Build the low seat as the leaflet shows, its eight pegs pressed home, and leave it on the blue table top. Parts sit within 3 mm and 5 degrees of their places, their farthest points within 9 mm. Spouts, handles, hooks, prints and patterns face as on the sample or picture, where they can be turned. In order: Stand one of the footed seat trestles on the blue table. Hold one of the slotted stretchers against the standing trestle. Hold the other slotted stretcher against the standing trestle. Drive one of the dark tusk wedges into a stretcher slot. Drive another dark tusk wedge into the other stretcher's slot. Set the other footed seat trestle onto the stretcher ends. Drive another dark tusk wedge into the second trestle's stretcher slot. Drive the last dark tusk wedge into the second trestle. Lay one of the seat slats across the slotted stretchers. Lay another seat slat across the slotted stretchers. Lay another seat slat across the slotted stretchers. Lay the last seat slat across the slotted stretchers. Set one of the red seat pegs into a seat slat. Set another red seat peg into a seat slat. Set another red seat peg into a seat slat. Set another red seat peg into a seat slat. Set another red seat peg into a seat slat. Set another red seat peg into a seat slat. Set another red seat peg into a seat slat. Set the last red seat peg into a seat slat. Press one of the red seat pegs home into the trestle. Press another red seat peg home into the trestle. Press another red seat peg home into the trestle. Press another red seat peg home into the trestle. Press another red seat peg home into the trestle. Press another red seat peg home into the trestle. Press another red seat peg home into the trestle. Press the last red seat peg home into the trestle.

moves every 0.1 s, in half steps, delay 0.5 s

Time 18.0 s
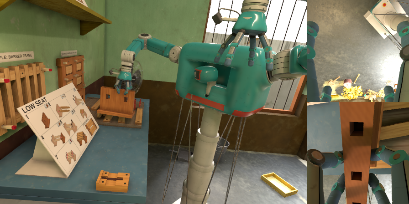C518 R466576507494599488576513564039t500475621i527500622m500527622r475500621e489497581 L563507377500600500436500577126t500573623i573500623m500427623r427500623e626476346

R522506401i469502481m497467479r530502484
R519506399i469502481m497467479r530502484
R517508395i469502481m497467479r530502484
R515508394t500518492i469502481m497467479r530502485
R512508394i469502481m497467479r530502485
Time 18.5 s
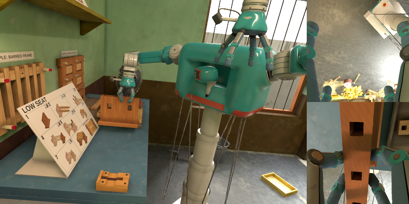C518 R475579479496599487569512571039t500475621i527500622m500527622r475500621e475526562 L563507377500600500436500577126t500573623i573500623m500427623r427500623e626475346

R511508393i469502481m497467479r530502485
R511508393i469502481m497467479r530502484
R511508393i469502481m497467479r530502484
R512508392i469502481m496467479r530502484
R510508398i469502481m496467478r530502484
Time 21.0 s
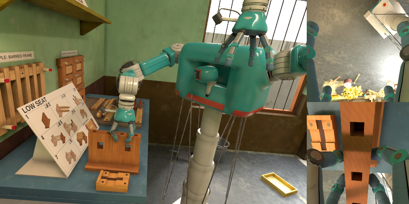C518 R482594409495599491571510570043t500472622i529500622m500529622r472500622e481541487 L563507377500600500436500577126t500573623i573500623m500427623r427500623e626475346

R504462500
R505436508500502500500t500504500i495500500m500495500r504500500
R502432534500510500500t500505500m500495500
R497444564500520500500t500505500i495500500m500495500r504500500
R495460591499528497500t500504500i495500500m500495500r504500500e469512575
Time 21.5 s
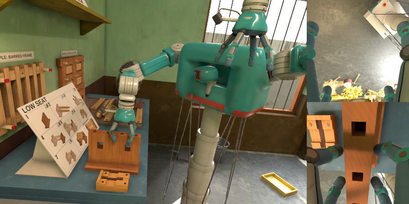C518 R482594409495599491571510570060t500464623i538500623m500538623r463500623e481541487 L564507377500600500436500577126t500573623i573500623m500427623r427500623e626475346

R495470606499532497500t500503499i495500499m500495499r505500499e470512590
R494476610501534498500t500509497i487500496m500487496r513500496e465490596
R494476610501534498500t500502499i497500499m500497499r503500499e469480598
R493478609501534498500t500506499i492500498m500492498r507500499e473468603
R490482610501534498500t500496502i505500502m500505502r495500502e482468604
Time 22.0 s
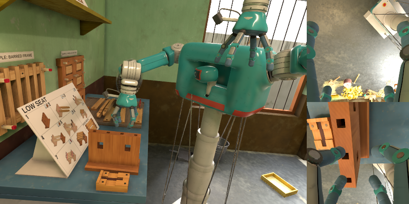C518 R482580418494599491578511562051t500468623i533500623m500533623r467500623e476536493 L564507377500600500436500577126t500573623i573500623m500427623r427500623e626475346

R481490609502534497500i505500502m500505502r495500502
R473496606502532497500
R462504606501532498500
R457512598500532500500
R456516585500532500500
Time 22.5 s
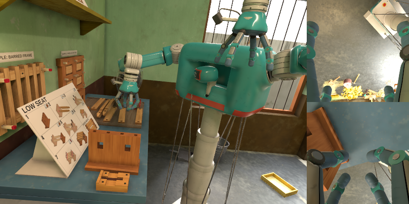C518 R480574448493599492594510534035t500475621i524500621m500524621r475500621e468534519 L564507377500600500436500577126t500573623i573500623m500427623r427500623e626475346

R455518576500532500500
R455520568500532500500
R451524566500534500500e525490554
R447528566500534500500e525496547
R444532566500534500500e522490540
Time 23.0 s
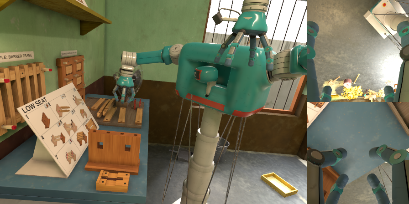C518 R470576476493600495600507503045t500471623i530500623m500529623r470500623e470528549 L564507377500600500436500577126t500573623i573500623m500427623r427500623e626475346

R440536566500534500500
R435538565500534500500
R432542563499534502500
R427544563499534502500
R426546565499532502500
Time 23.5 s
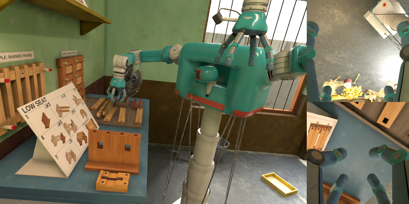C518 R457583495492600497596507472045t500471623i530500623m500529623r470500623e476524566 L564507377500600500436500577126t500573623i573500623m500427623r427500623e626475346

R428546561499532502500
R441538553499528502500
R456528541499520502500
R477514521500510500500
hold
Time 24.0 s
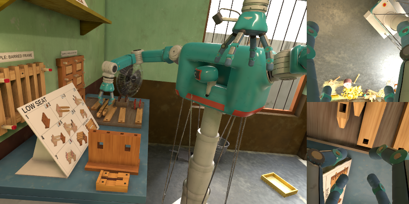C518 R438595512491600499582507443045t500471623i530500623m500529623r470500623e481523572 L564507377500600500436500577126t500573623i573500623m500427623r427500623e626475346

hold
hold
hold
R498520480501500503500
R498544461
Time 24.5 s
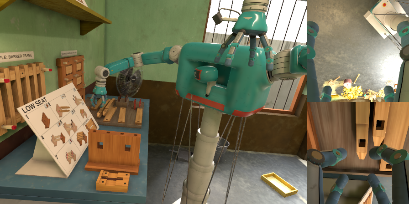C518 R426604523491600501570507429045t500471623i530500623m500529623r470500623e481528571 L564507377500600500436500577126t500573623i573500623m500427623r427500623e626475346

R499552457
R498548466
R499542478
R500536493
R496526500
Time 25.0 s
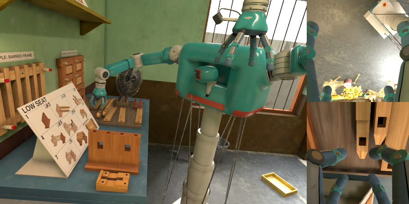C518 R426607520490600501570508429045t500471623i530500623m500529623r470500623e480530570 L564507377500600500436500577126t500573623i573500623m500427623r427500623e626475346

R490516501
R485506502
R480500502
R480498502
R480498502
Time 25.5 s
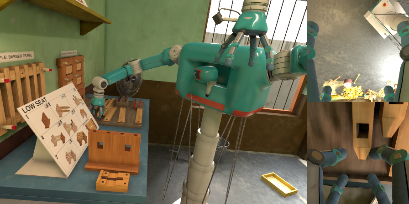C518 R425619513490600501570508429045t500471623i530500623m500529623r470500623e479540562 L564507377500600500436500577126t500573623i573500623m500427623r427500623e626475346

R480496502
R481496500
R479498499
R478498501
R478496501
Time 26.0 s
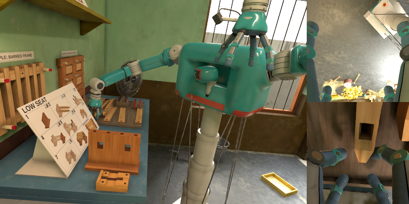C518 R420621514490599501570508430045t500471623i530500623m500529623r470500623e478542558 L564507377500600500436500577126t500573623i573500623m500427623r427500623e626475346

R480496502
R485494502
R487488501
R496478500
R503464499
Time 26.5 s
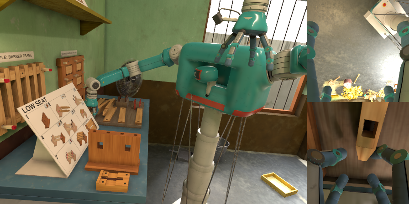C518 R414621514490599501570508430045t500471623i530500623m500529623r470500623e476542553 L564507377500600500436500577126t500573623i573500623m500427623r427500623e626475346

R503450502
R503448502
R503464499
hold
hold
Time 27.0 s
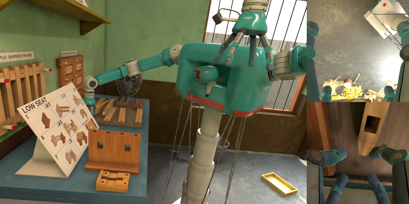C518 R411618513490599501571508430045t500471623i530500623m500529623r470500623e475542550 L563507377500600500436500577126t500573623i573500623m500427623r427500623e626475346

hold
hold
R507492530493504500500
R513484562487508499500
R518480587482510498500
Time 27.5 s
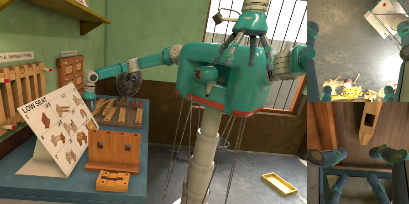C518 R411610514490599502570508429045t500471623i530500623m500529623r470500623e474537554 L564507377500600500436500577126t500573623i573500623m500427623r427500623e626475346

R520478595481510497500
R521478598479512496500
R521478598480512494500
R521478601480512494500
R521478598480510494500
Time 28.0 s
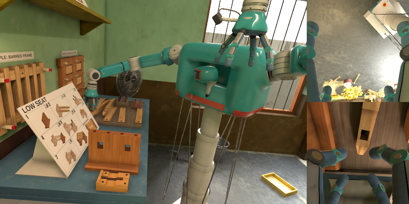C518 R413608522490599495568503426045t500471623i530500623m500529623r470500623e476535560 L563507377500600500436500577126t500573623i573500623m500427623r427500623e626475346

R518480584483508497500
R514484563488508497500
R508492533
R503496511
R502498501498500499500
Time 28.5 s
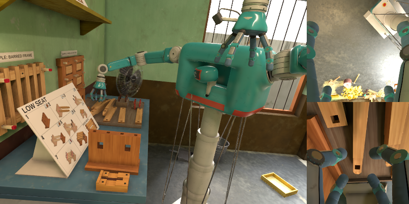C518 R419603549493597477558485420045t500471623i530500623m500529623r470500623e487526579 L564507377500600500436500577126t500573623i573500623m500427623r427500623e626475346

hold
hold
R499530494503498499500
R496560488
R494566487501498498500
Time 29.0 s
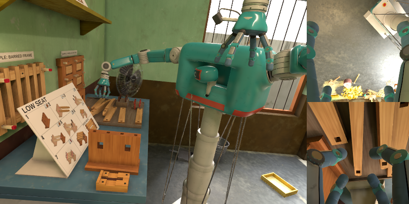C518 R422601560494595470554478419045t500471623i530500623m500529623r470500623e492523585 L564507377500600500436500577126t500573623i573500623m500427623r427500623e626475346

R495556492
R499546497
R503538499
R502520501
R502506501
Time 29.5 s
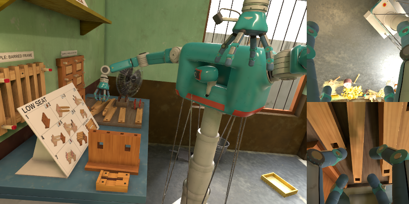C518 R421609558495596471555478419045t500471623i530500623m500529623r470500623e491528583 L564507377500600500436500577126t500573623i573500623m500427623r427500623e626475346

hold
Rt500504500i496500500m500496500r504500500
Rt500512500i488500500m500488500r511500500
Rt500512500m500488500r511500500
R499498502t500503499i496500499m500496499r504500499
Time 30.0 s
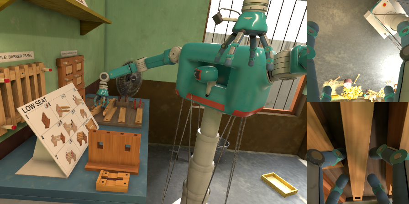C518 R421619557496596471555478420045t500471623i530500623m500529623r470500623e489537577 L564507377500600500436500577126t500573623i573500623m500427623r427500623e626475346

Rt500508495i487500493m500486493r513500494
Rt500517489i474500484m500474483r524500485
Rt500523486i469500479m500468478r530500480
Ri470500480r530500480
Ri469500480m500469479
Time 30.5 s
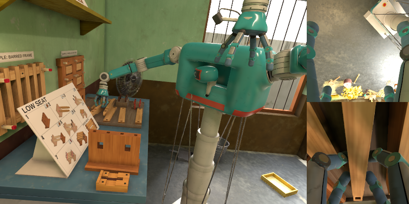C518 R421619558496596471555478420031t500478624i523500624m500523624r477500624e489537577 L564507377500600500436500577126t500573623i573500623m500427623r427500623e626475346

hold
hold
hold
hold
hold
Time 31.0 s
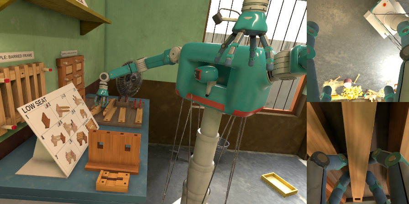C518 R421620558496596471555478420027t500480621i521500622m500521622r479500621e489537577 L564507377500600500436500577126t500573623i573500623m500427623r427500623e626475346

hold
hold
R503464499
R503428499
R502402501
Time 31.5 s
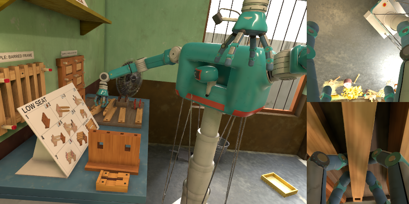C518 R421620558496596471555478420027t500480621i521500622m500521622r479500621e489537577 L564507377500600500436500577126t500573623i573500623m500427623r427500623e626475346

R505394496500498500500e508434529
R517404477
R533424455500498500500
R548440436500496500500
R559450421500494500500
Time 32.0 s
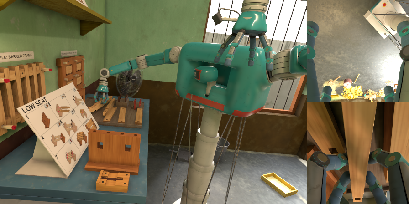C518 R421610558495596471555478419027t500480621i521500622m500521622r479500621e490532580 L564507377500600500436500577126t500573623i573500623m500427623r427500623e626475346

R562456416501494498500
R563458415499494497500
R561462415
R556464415500496500500
R552470414500494500500
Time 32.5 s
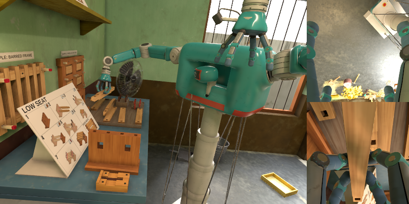C518 R428589547495596471557479421027t500480621i521500622m500521622r479500621e493512587 L564507377500600500436500577126t500573623i573500623m500427623r427500623e626475346

R547478411500494500500
R543486409499494497500
R539492404
R534500401500496500500
R531506399500494500500
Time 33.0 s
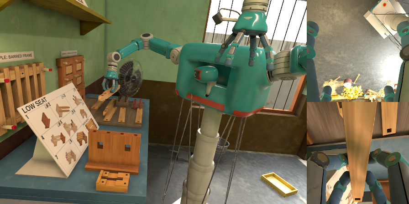C518 R444579523497596471560479423027t500480621i521500622m500521622r479500621e493496585 L564507377500600500436500577126t500573623i573500623m500427623r427500623e626475346

R526512398498494499500
R521518395498496499500
R518522396500496500500
R520524397500494500500
R517530409500494500500
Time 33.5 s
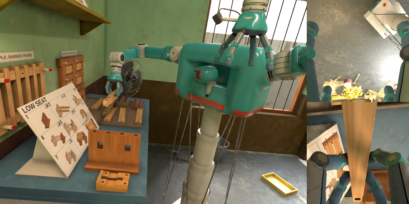C518 R454577496499596471564478427027t500480621i521500622m500521622r479500621e485514579 L564507377500600500436500577126t500573623i573500623m500427623r427500623e626475346

R515538424500496500500
R511548448
R506554471
R503556488
R503554499
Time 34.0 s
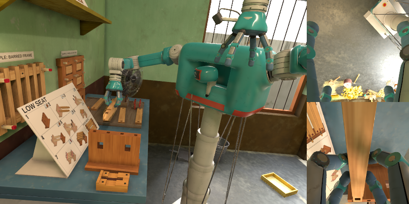C518 R460584467501596471568478430027t500480621i521500622m500521622r479500621e474534557 L563507377500600500436500577126t500573623i573500623m500427623r427500623e626475346

R502532504
R502508501
hold
hold
R499494490
